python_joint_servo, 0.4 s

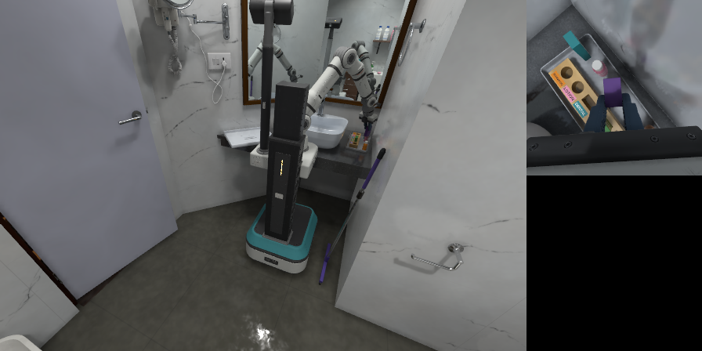R joints 42 32 105 9 19 -13, 522 -405 862, 33 -23 -91, -60 -80 -1, 21. Torso joints 427. Base. Camera -1141 -257 1434, 77 30 -56, 38 -93 3
arm.servo_j([0.738, 0.567, 1.834, 0.152, 0.331, -0.232])
arm.gripper.move(0.021)
torso.move(0.427)
base.move(0.000, 0.000, 0.000)

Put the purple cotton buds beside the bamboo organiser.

arm.servo_j([0.829, 0.509, 1.909, 0.530, 0.483, -0.909])
arm.gripper.move(0.015)
